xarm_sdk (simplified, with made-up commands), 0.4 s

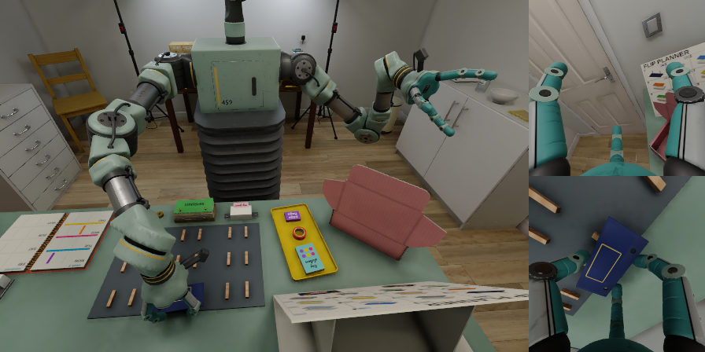R 651 -183 35, 0 0 -100, 100 5 0, 65, tips 0 -51 146, 30 18 148, -30 18 148. L 439 488 394, 98 17 -7, 17 -98 7, 142, tips 0 82 147, 71 -41 147, -71 -41 147. Base. Camera 914 -15 627, -76 10 -64, 12 99 1
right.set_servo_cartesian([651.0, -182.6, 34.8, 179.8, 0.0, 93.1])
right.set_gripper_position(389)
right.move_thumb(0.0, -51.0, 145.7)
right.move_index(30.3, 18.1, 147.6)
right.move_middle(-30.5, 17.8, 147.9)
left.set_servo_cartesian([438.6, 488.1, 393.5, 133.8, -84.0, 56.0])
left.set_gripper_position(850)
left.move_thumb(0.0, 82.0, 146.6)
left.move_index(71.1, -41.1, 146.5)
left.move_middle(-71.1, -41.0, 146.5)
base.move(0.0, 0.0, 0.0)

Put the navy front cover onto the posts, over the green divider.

right.set_servo_cartesian([597.9, -180.6, 77.9, 179.7, 0.1, 92.3])
right.set_gripper_position(299)
right.move_thumb(0.0, -47.7, 145.4)
right.move_index(28.6, 15.9, 147.9)
right.move_middle(-28.7, 16.2, 148.1)
left.set_servo_cartesian([438.1, 488.0, 393.7, 134.1, -84.1, 55.7])
base.move(0.0, 0.1, 0.0)
